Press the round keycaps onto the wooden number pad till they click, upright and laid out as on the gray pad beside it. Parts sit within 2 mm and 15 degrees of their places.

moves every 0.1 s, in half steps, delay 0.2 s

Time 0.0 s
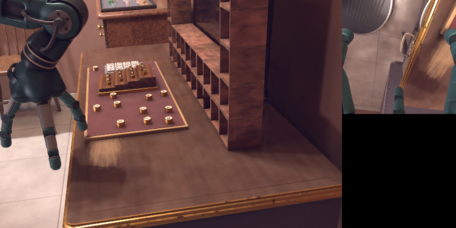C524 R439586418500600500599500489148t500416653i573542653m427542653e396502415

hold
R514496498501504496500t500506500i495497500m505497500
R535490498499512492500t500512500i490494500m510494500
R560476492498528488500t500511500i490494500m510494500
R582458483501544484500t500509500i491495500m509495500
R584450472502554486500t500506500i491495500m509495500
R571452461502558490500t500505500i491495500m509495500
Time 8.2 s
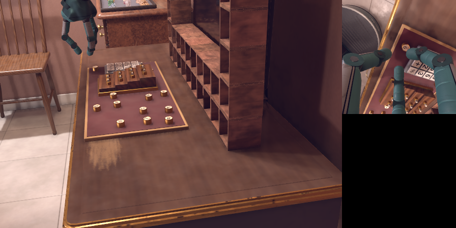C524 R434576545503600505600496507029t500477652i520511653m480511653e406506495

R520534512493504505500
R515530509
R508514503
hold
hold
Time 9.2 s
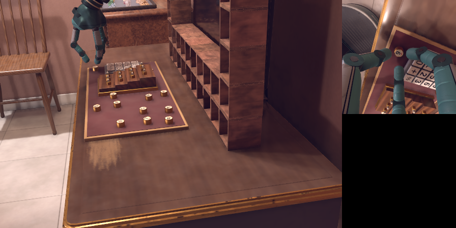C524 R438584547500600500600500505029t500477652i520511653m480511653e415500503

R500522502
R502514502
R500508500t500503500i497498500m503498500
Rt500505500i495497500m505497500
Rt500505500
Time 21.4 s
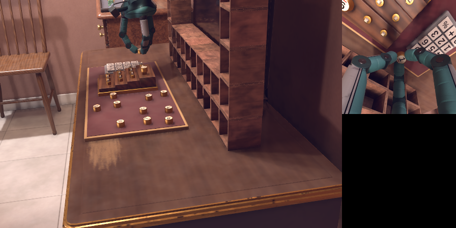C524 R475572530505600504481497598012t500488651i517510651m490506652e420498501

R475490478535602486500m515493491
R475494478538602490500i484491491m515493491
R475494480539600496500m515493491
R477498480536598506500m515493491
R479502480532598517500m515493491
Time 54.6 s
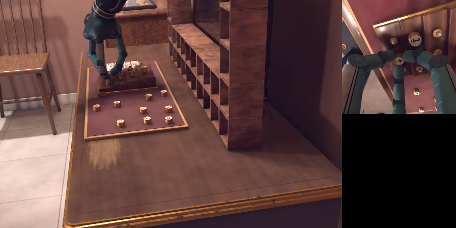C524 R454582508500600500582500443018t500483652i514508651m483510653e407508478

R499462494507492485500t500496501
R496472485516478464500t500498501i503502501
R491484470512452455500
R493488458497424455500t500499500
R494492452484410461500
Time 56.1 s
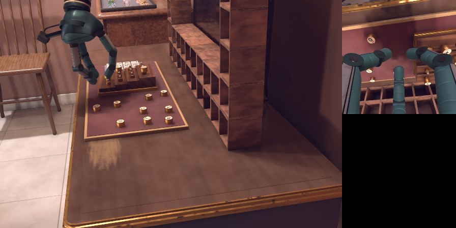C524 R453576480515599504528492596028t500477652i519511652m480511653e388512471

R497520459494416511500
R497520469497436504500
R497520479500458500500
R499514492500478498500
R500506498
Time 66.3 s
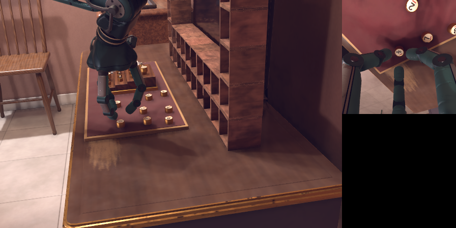C524 R469583445500600501564500423028t500478652i519511652m480512652e423501455

hold
R500500502
R502502500
R500514502500502500500
R497526504500504500500
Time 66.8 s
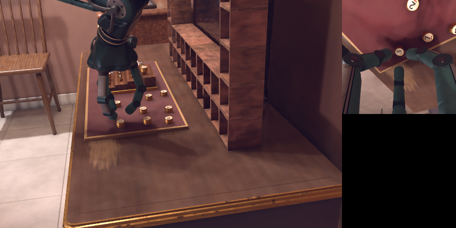C524 R469583445500600500564500423028t500478652i519511652m480512652e423501455

R497526504
R500520502
R500514500
R500510500t500502500i498499500m502499500
Rt500504500i497498500m503498500
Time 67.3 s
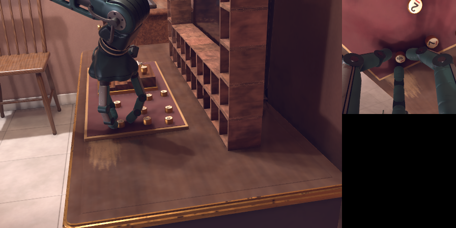C524 R469588446500600500562500422028t500478652i519511652m480512652e426499454

Ri497498500
Rt500504500i496498500m504498500
Rt500504500i496498500
Rt500504500i496498500m504498500
Rt500504500i496498500m504498500
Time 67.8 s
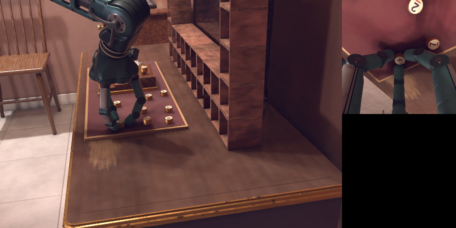C524 R469589446500600500562500422018t500483652i515509652m484509652e426499453

Rt500499500i499500500m501500500
Rt500504497i494496496m506496496
Rt500510495i488493493m512493493
R500498500t500513494i485491491m515491491
R500488498
R500478502500504500500
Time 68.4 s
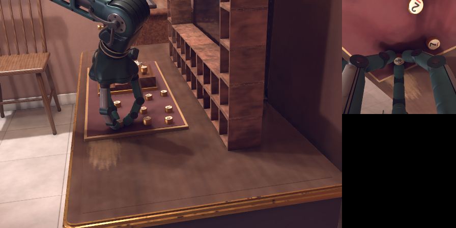C524 R469589446500600500562500422013t500486651i512507652m486508652e426499454

R495474515500514500500
R492472537500530500500
R482474570498560500500
R475476599498586500500
R469478614500598500500
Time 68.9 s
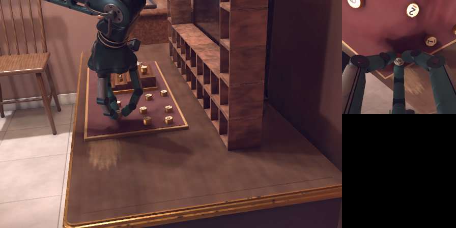C524 R468583451500600500548500413012t500486651i512507651m486508652e415506459

R470478617502600498500
R471480615502598498500
R473484611502596498500
R477488600500588498500
R479492586500576498500
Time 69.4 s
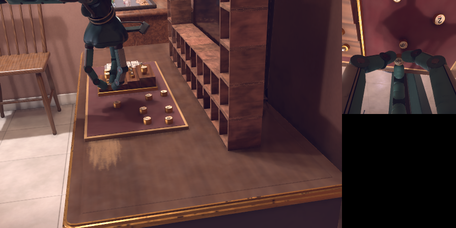C524 R460577480499600499463499407012t500486651i512507651m486508652e386512470

R484494568503560496500
R490496549503542496500
R495498528502524498500
hold
R500500502
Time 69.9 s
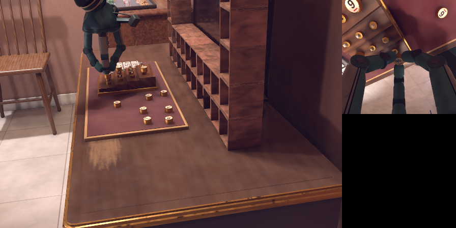C524 R455575498500600499421500439012t500486651i512507651m486508652e378512469

hold
hold
R500510498500504500500t500519489i477487484m524485483
R502526498500508500500t500525484i470483476m531482475
R502530498500508500500m531481475
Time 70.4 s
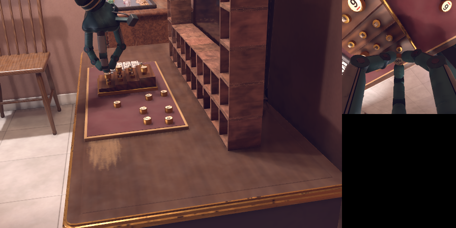C524 R455575499500600500418500442012t500486651i512507651m486508652e378512468

R502522500m531481475
R502516500500502500500i471483476m531481475
R500516500m531481475
R500516500
R500518500
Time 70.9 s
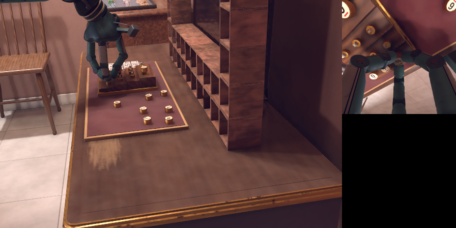C524 R456582499500600500416500446011t500487651i511506651m487508651e379512469

R500522500
R498526500
R500526500
hold
R498516502
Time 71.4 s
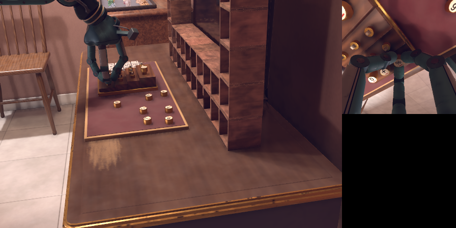C524 R456583499501600501416502446010t500488650i511506650m486508651e380512469

R496504501
R496496499
R496494499
R496492501
hold
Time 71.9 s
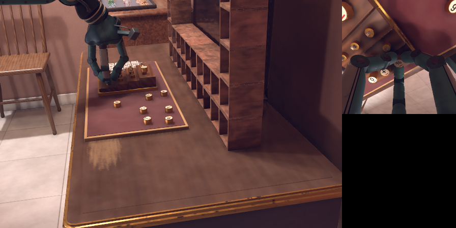C524 R456583499500600500416500446011t500488650i511506650m486508652e380512469

Ri470483475
hold
Rt500522486i472484477m531482476
Rt500511494i485491491m516491491
Rt500499500i499500500m501500500
Ri501500500m499500500
Rt500499499i501501499m499501499
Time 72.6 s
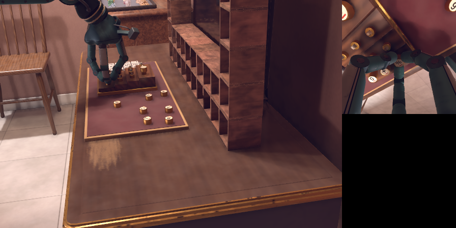C524 R456583499500600500416500446013t500487651i512507651m485509652e379512469

Rt500499499
Rt500501499i499500499m501500499
R500490500t500497500i503502500m497502500
R500474500
R505470493500492500500i504502500m498501500
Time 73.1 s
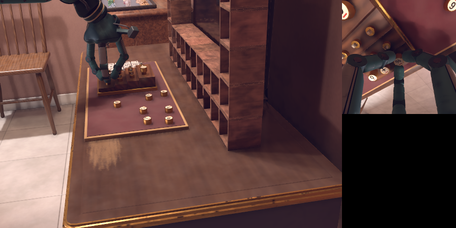C524 R456582499500600500416500446016t500485650i513508651m483510652e379512469

R511478482500480502500t500497501i503502501
R522488465500460502500t500497502i503502502m500500501
R533496449500442500500t500497502
R541500440500430500500t500497501i502501501
R546504431500418500500
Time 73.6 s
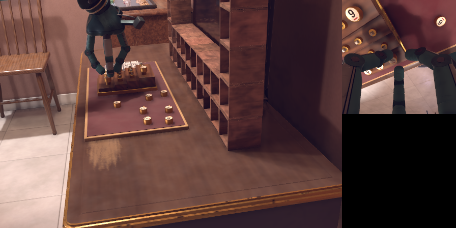C524 R459576494499600500429500430026t500479652i518510652m481511652e381512470

R551508423500408500500
R554510420500404500500
R552512420500406500500m499500500
R547514425498412500500
R541514436498424500500
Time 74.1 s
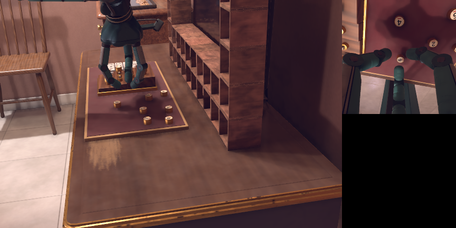C524 R473579472500600500508500400028t500477652i519511653m481511653e411508466

R528516456500444500500
R516516474500466500500
R506512489500484500500
hold
hold
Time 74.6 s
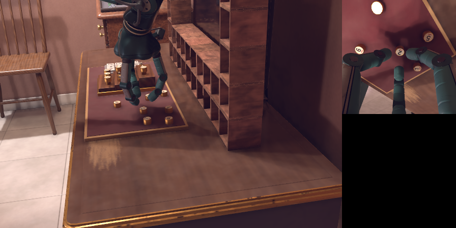C524 R480582462500600501551500414029t500477652i519511653m480511653e430498460

hold
hold
R500514502500502500500
R499526504500504500500
R500528502
R502522500
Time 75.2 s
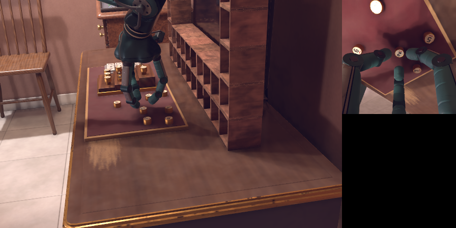C524 R480585462500600501550500413029t500477652i519511653m480511653e431498460

R500516500
R500508500t500502500i497498500m503498500
Rt500505500i495497500m505497500
R500500500
Rt500505500i495497499m505497499
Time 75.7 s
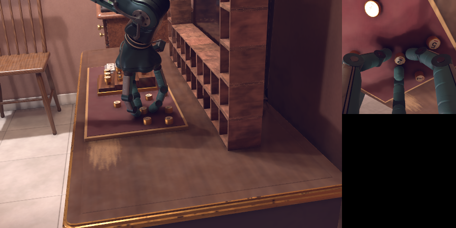C524 R480589462500600500549500413024t500479652i517510653m482510653e435494459

Rt500504500i495497499m505497499
Rt500504500i495497500m505497500
Rt500502499i498499499m503498499
Rt500506497i492495495m509495495
Rt500511494i486492491m514492491
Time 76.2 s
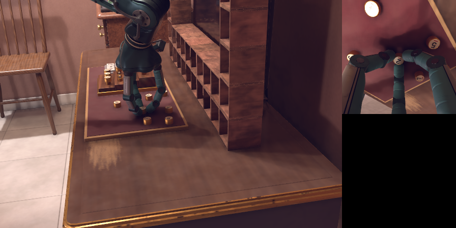C524 R480589462500600500549500413015t500484653i513508653m486508653e435494459

Rt500512494i484491490m516491490
R500498500t500512494
R500488500
R500478502500498500500i486492491
R497472508498486498500
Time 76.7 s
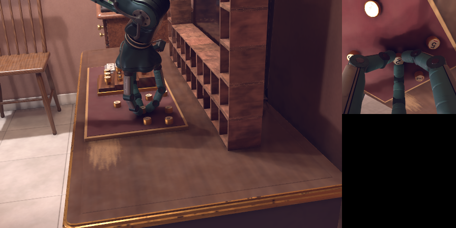C524 R480588462500600500549500413012t500485652i512507652m487507652e434495459

R491472519499470496500
R484472536496442485500
R477470553492418474500
R472472560489406468500
R472472560487404467500
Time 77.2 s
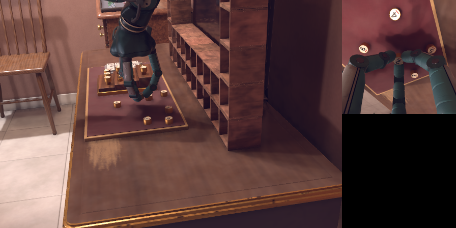C524 R478581467508600500574494433012t500485652i512507651m487507652e426501464

R474474558485406471500
R476478557482408475500
R478482557479408480500
R478486559476408488500
R478490561474408498500
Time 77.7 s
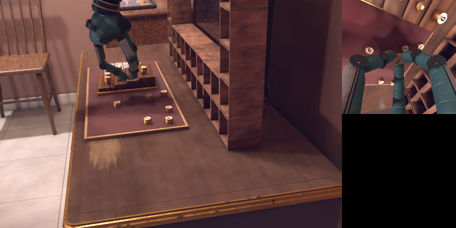C524 R471574485534594506591465523012t500485652i512507651m487507652e402510474

R480494559473408506500
R482496560474406512500
R480500559475408518500
R483504554476414522500i487492493
R486504548480424525500
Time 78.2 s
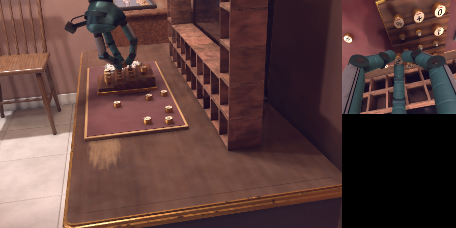C524 R465572501522597509540483590012t500485652i512507651m487507652e402510480

R488506535484446526500
R492506521488466520500
R496504510494484513500
hold
hold
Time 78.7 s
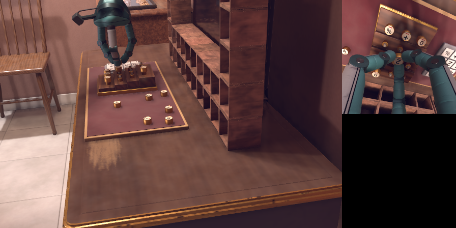C524 R462574509500600500498500600012t500485652i512507652m487507652e408507488

hold
R500514502500494498500t500519489i478487485m523485483
R499528504500490500500t500526484i470482476m531481474
R500530502t500526483i470482475m531481473
R502520502m531481473
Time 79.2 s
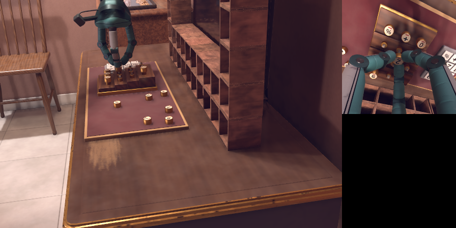C524 R461577509500600500494500600011t500485652i511506651m488507652e408507488

R500516500i471482476m531481474
R500516500i471482476m531481474
R500516500
R500518500
R500522500
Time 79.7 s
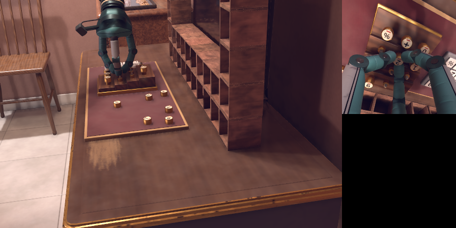C524 R462581509500600500493500600011t500486651i511506651m488507651e410506489

R500526500i469482475
hold
R500522500
R500508500
R500498500
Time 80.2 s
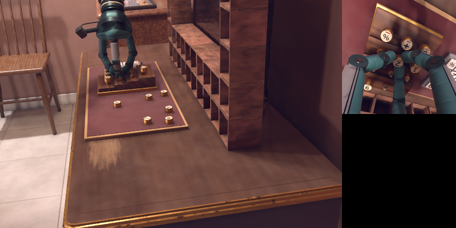C524 R461582509500600500493500600010t500485651i511506651m488507651e410506489

R500492500
R500490500
R500490500
hold
hold
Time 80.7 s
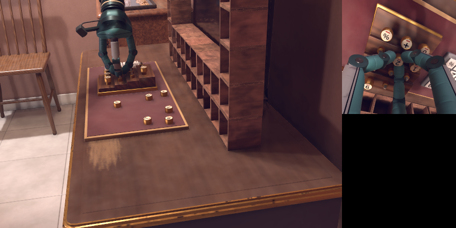C524 R461582509499600500493500600011t500485651i511506651m488507651e409506489

Rt500520489i476486482m525485482
Rt500507497i491495495m509495495
Rt500499500i501500500m499500500
hold
Rt500499499i501501499m499501499
Rt500499499i501501499m498501499
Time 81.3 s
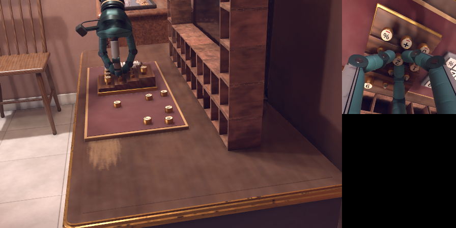C524 R462581509500600500493500600015t500483652i513507652m486508652e409506489

Rt500496500i505503500m496503500
Rt500495501i506503501m495503501
hold
hold
R498498498
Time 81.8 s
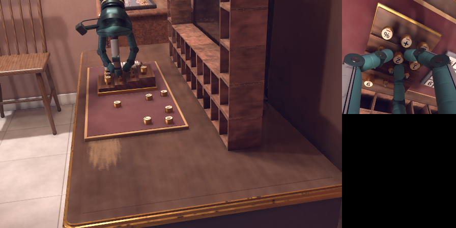C524 R462580509500600500493500600024t500479652i517510652m483510652e409506489

R500484500
R502470498500498500500
R512462492500494500500
R524464480500490500500
R549476464500482500500
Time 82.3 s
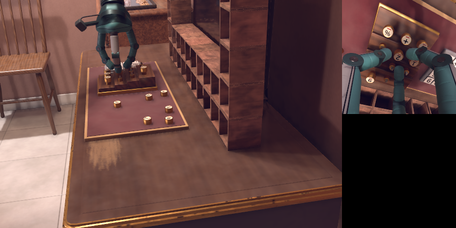C524 R462576509500600500492500600028t500477652i519511652m481511652e408507488

R571492449500474500500
R583500441500468500500
R583502441500468498500
R574510444498470498500
R565522452498474498500
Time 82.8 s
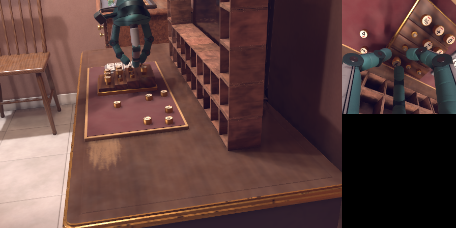C524 R476572499499600501474499597028t500477652i519511652m481511652e414505485

R546544465500482498500
R530558479500490498500
R513544492
R504516499500498498500
hold
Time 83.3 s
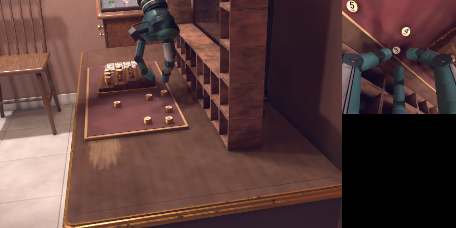C524 R491582487499600500455500589028t500477652i519511652m481511652e425500484

hold
hold
hold
R500514502498502500500
R499526504500504500500
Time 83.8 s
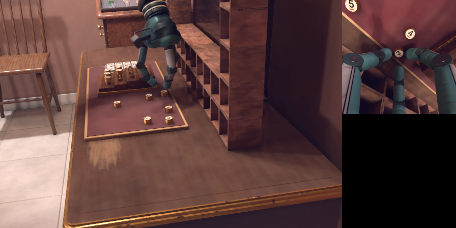C524 R492583487500600501454500589028t500477652i519511652m481511652e425501484

R499526504
R500522500
R500514500
R500508500t500502500i498499500m502499500
Rt500505500i496498500m504498500
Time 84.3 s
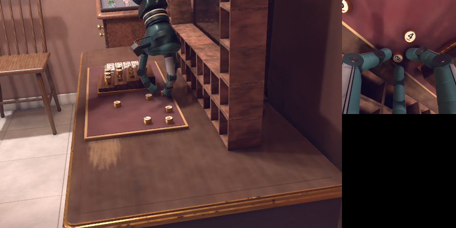C524 R491588488500600500456500590028t500477652i519511652m481511652e429498485

hold
Rt500505500i496497500m504498500
R500500500t500504500i496498500m504498500
Rt500505500i496497500m504498500
Rt500500501i495497500m501500500
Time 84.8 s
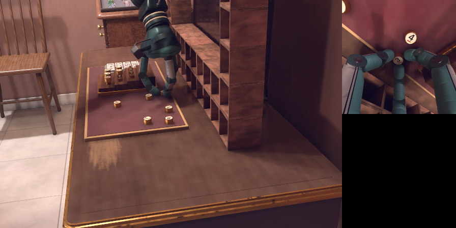C524 R491589488500600501456500590019t500482652i515509652m484509652e429498485

Rt500504498i494497497m506497497
Rt500509495i488493493m512493493
Rt500511494i487492491m515492492
R500498500m514492492
R500488500
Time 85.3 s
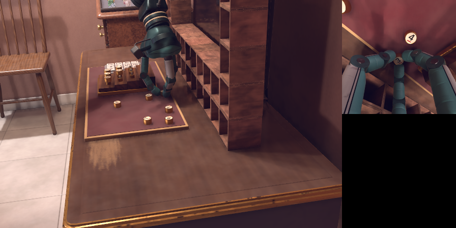C524 R491589488500600500456500590013t500485652i512507652m486508652e430498485

R500478500
R500468500t500511495m514491492
R498462500498502502500
R496466501498514502500t500511494i487492492m515491491
R493472505500532500500m515491491
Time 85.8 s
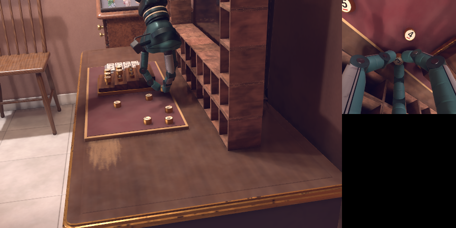C524 R492584488500600500456500590012t500485652i512507652m487508652e426500484

R487476508502564500500t500512494i486492492m515490491
R480478509502592498500m515490491
R478476510506606489500
R474474510512608478500
R470474509518608475500
